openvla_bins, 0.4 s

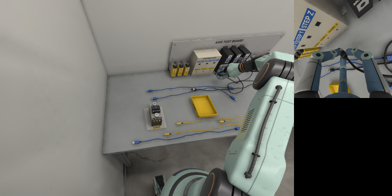R 508 -165 867, -32 8 94, 42 90 7, 14, tips 0 -15 145, 14 8 146, -12 7 146. Base. Head -8 54. Camera 1542, 0 -59 -81

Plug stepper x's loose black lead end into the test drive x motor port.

176 132 130 161 162 197 0 128 127 128 128 128 128 128 128 128 128 128 128 128 128
